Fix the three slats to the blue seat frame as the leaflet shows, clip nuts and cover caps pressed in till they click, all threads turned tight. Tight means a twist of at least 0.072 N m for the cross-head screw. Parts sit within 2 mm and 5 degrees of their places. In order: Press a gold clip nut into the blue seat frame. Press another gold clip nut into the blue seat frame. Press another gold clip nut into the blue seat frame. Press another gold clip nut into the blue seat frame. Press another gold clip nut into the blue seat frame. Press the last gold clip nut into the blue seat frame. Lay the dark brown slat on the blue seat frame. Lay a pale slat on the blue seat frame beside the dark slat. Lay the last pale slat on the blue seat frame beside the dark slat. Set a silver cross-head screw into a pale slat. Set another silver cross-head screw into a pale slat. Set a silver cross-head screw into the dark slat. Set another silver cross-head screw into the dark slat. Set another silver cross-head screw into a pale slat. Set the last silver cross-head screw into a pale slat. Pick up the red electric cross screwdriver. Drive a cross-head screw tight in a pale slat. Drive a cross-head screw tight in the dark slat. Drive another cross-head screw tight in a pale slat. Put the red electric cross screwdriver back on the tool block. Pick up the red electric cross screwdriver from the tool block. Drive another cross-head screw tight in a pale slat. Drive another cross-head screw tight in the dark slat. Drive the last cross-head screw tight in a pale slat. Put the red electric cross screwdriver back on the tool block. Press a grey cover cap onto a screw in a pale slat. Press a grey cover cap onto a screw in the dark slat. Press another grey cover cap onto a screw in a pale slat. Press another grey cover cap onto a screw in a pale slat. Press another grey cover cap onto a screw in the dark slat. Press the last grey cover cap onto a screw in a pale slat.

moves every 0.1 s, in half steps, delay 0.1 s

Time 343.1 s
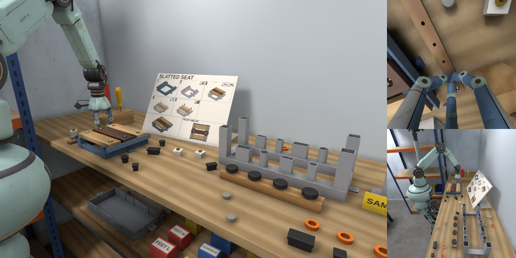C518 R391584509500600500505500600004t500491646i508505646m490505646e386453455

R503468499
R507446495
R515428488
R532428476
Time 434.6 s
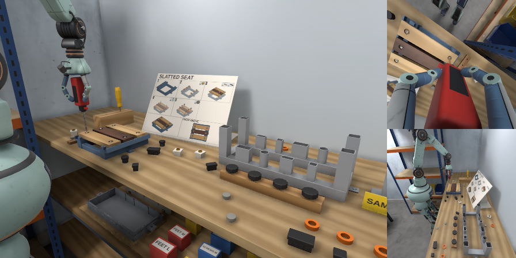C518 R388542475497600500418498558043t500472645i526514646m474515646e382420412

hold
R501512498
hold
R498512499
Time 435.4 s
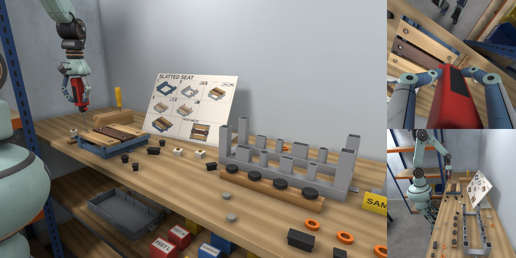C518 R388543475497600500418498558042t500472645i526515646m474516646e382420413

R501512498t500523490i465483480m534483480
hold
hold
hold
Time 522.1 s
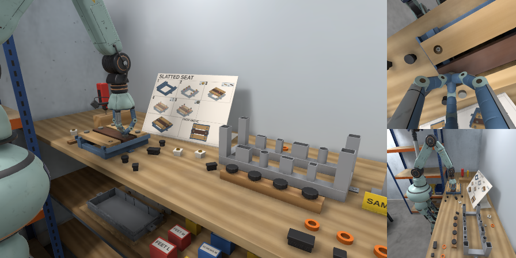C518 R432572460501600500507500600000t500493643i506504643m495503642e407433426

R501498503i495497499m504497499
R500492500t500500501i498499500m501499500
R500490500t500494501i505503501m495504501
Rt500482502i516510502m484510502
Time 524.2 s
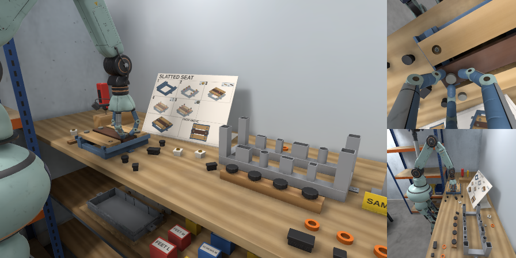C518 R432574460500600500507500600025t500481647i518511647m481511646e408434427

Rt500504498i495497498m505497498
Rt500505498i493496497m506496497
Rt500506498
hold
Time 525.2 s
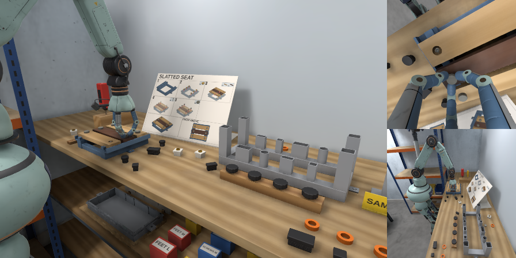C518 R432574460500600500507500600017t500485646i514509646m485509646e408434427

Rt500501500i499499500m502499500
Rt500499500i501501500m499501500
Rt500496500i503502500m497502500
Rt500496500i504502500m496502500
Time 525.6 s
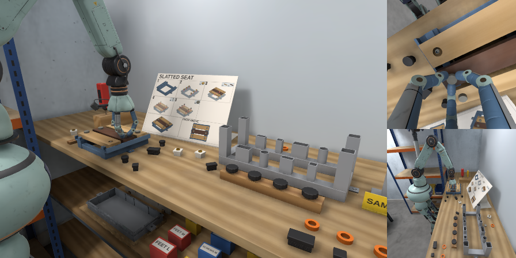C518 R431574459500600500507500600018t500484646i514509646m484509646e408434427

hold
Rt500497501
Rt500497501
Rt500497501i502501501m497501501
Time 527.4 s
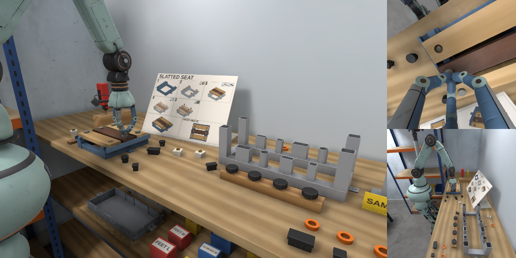C518 R432571460500600500507500600001t500491645i507504645m492505645e407432425

R500506500
R500510500
R500514500
R499522502t500498501
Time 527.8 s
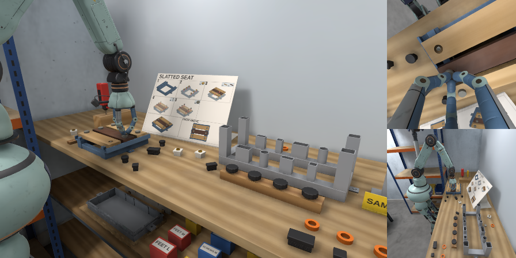C518 R432571460500600499507501600006t500491645i510506647m490506647e407433426

R498526504t500497502
R500530504t500495504
R500530504t500495504
Rt500495503i498498499m503498499
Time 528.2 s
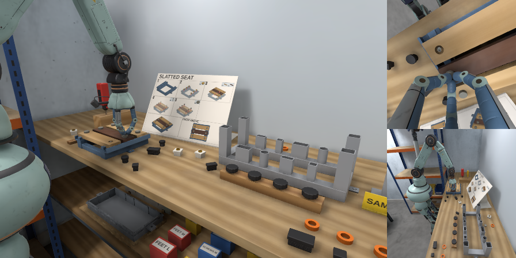C518 R432572459500600499507501600005t500492644i510506647m490507647e407433426

Rt500499501i494495496m507495496
Ri493495496
R500530504
R500532504
R500536504
R500538504
R500540504
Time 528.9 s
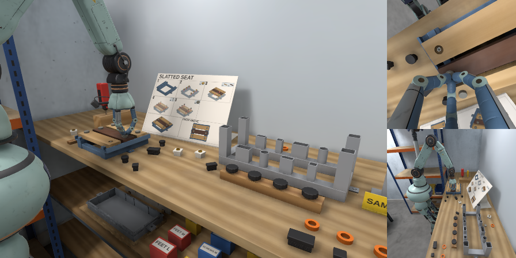C518 R432572459500600499508501600004t500491643i509505646m490506646e407434426

hold
hold
hold
hold
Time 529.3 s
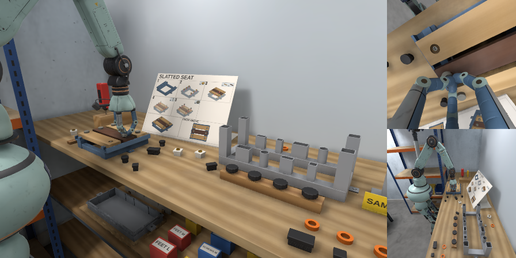C518 R432574461500600500507500600000t500500638i507506645m493507645e408435428

R499520493
R499510493
R499496493
R499484493t500490506i498496498m502496498
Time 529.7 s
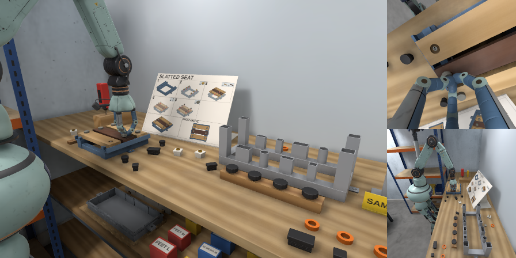C518 R432574461500600500507500600000t500499639i507507646m493507645e408434427

R499478493t500486506i504501500m496500500
R499484497t500478505i515508501m485508501
Rt500483503i516509502
Rt500489501i512507501m488507501
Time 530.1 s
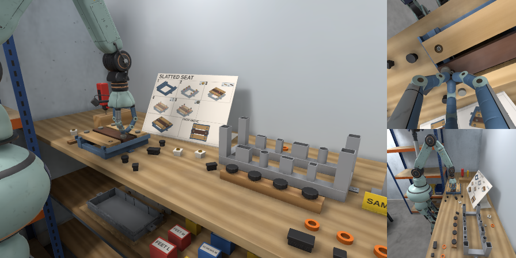C518 R432570460500600500507500600020t500480646i515509646m485508646e406432425

hold
hold
hold
R500506500
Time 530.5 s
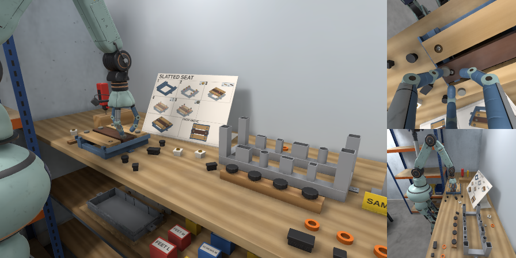C518 R432570460500600500507500600037t500473647i523513647m477513646e406432425

R500512500
R500516500
R500518500
R500516500
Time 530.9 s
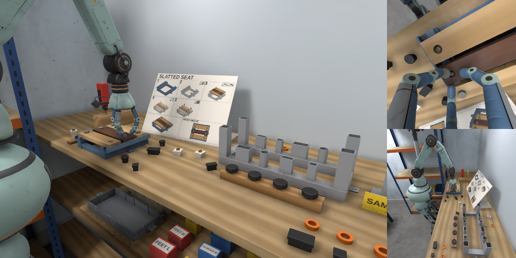C518 R432573460500600499507501600037t500474646i523513647m477513646e407434426

R499516502t500504501i495497500m505497500
Rt500509501i490494500m510494500
Ri490494500m510494500
Rt500501499i498499499m502499499
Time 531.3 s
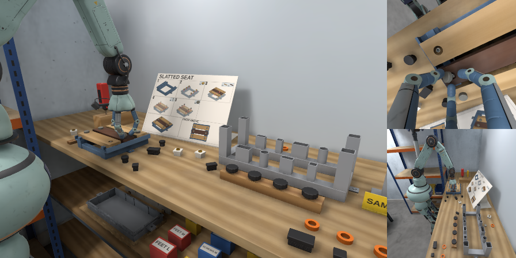C518 R432574460500600499507501600021t500481647i516509647m484509646e408434427

Rt500503498i494497497m506497497
Rt500504498i493497497m506497497
hold
hold
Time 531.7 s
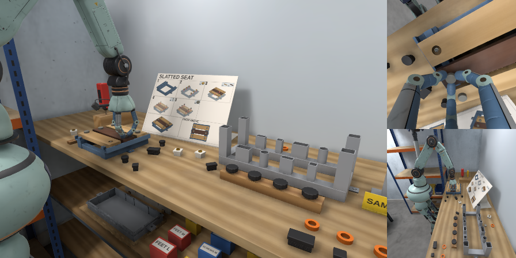C518 R432574460500600499507501600017t500482645i514508645m486508645e408435427

hold
Rm505498498
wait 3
R502504501
hold
Rt500502499i496498498m504498498
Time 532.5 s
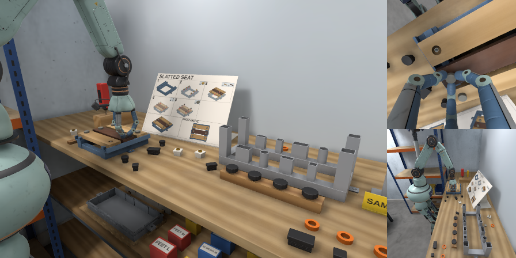C518 R432574460500600499507501600017t500482646i514508645m486508645e408435427

Rt500501500i499499500m501499500
Rt500499500i501501500m499501500
Rt500497500i502502500m497502500
Ri502502500
hold
R500502500i502501501
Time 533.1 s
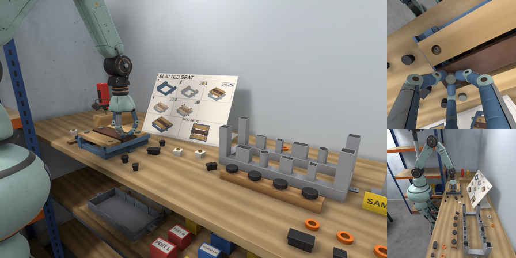C518 R432574460500600499507501600020t500480645i515508645m485509645e408435428

Rt500498501
R500500500t500498501i502502501
R500498500m498501501
R500494500t500502502i499500502m502499502
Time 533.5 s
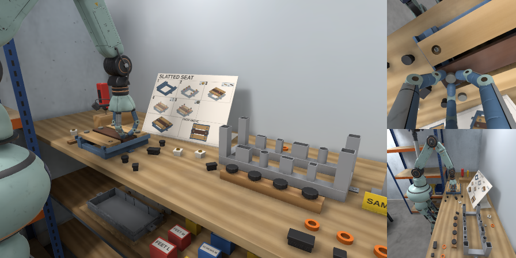C518 R432574460500600499507501600022t500479645i516509645m484509645e408435427

R500484500t500509501i498499501m507496501
R499478497i497498501m503499501
R499482497i495497500m505498500
Rt500503500m503499500
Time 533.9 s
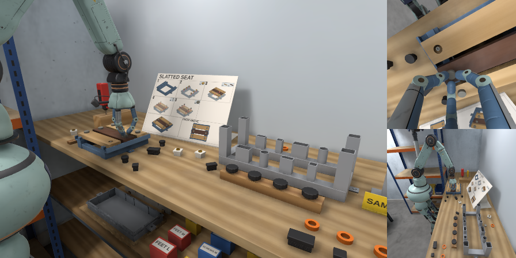C518 R432571460500600500507500600013t500487647i514508647m487508647e406432425

Rt500503499i496498498m505497498
Rt500501500i499499500m501499500
Ri499499500
R500502500m499500501
hold
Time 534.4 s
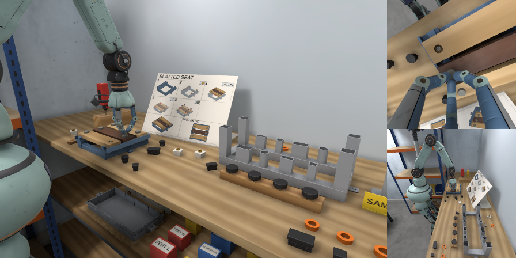C518 R432571460500600500507500600007t500489647i511506647m490506646e406432425

R500504500
R500506500
R500510500
R500514500
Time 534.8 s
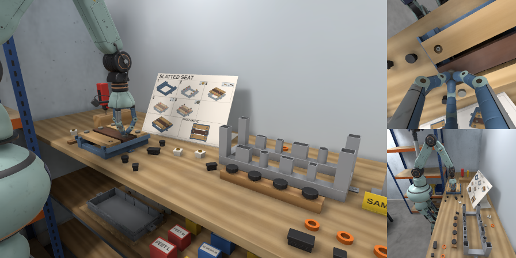C518 R432572460500600499507501600007t500489647i510506647m490506647e407433426

R500516500
R501520498
R501524498
R501524498i500501502
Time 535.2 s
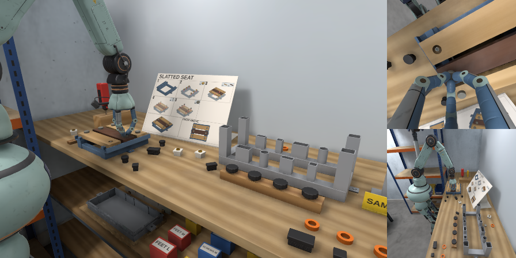C518 R432573460500600500507500600007t500489647i510505645m490505647e407434426

R501524498t500499500m501501500
hold
Ri500502503
R501522498i502503503
R501510498t500497500i504504502m498503500
R504496497t500490500i509506502m493506500
R512486495498498499500t500486501i512508502m489507501
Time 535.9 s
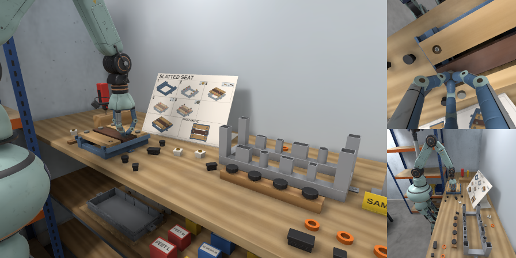C518 R432572460500600500507500600009t500487646i510506645m489506646e407433426

R525478490501492498500i510506501m490506501
R550478481501484498500
R569482474499478497500t500498500m497502500
R567486478500480496500
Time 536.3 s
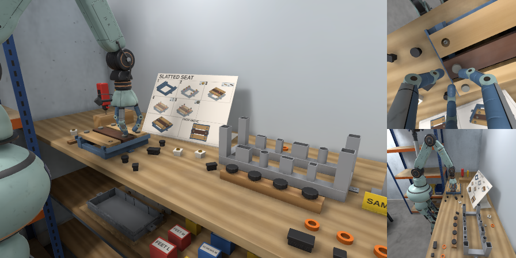C518 R438569458500600500501500600034t500475647i521512647m479512647e408432423

R548490481499484497500
R525494490
R508500497
hold
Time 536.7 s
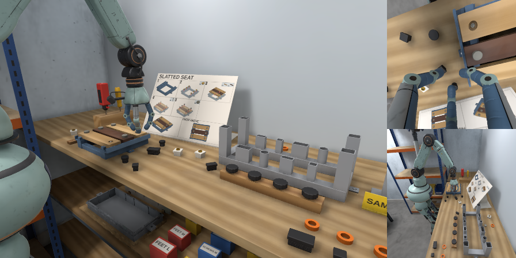C518 R449567454502600500489500599036t500474647i522513647m478513647e412432420

hold
hold
B500498500
B500495500
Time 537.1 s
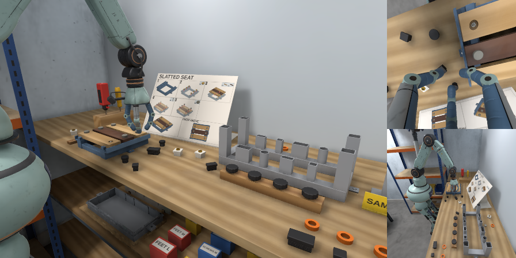C518 R449567454502600500490501599036t500474647i522513647m478513647e412432420

B500491500
B500487500
B500484500
B500481500
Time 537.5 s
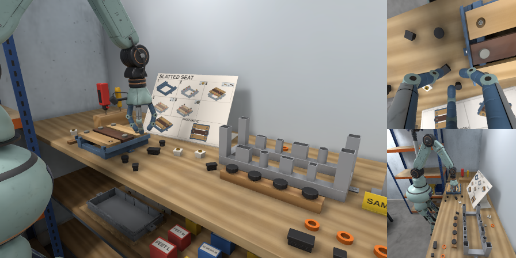C518 R453567450502600500490501599036t500474647i522513647m478513647e416432417

B500477500
B500474500
B501472499
B501470499
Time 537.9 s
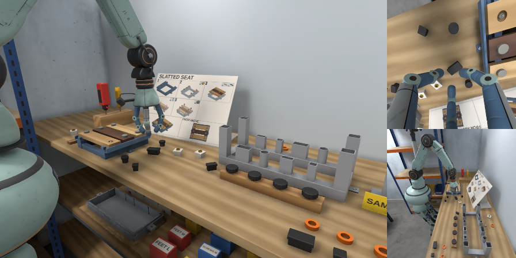C518 R461567444502600500490501599036t500474647i522513647m478513647e425432410

B500468500
B500466500
B500464500
B500462500
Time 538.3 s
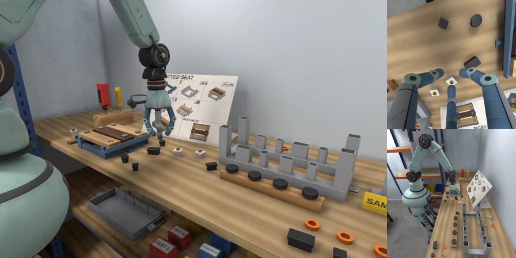C518 R471567436502600500490501599036t500474647i522513647m478513647e433432403

B500462500
B500461499
B501461499
B501461500
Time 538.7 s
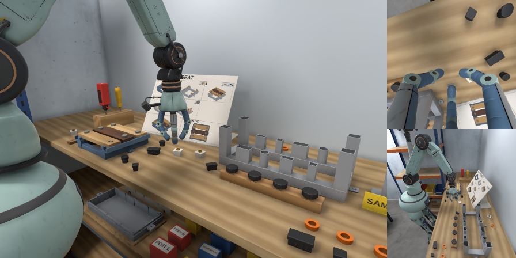C518 R485567426502600500490501599036t500474647i522513647m478513647e446432393

B500461500
B500463500
B500464500
B500466500
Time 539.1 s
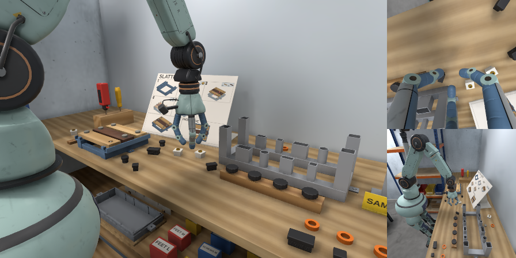C518 R499567414502600500490501599036t500474647i522513647m478513647e463432381

B500467500
B501469499
B501471499
B500474500
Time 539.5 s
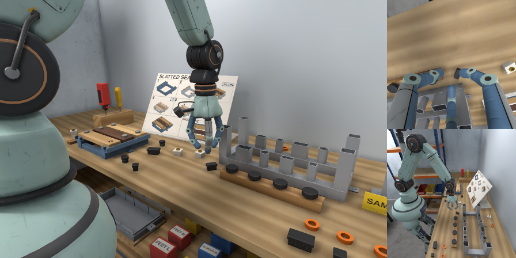C518 R510567406502600500490501600036t500474647i522513647m478513647e473432372

B500477500
B500481500
B500484500
B500487500
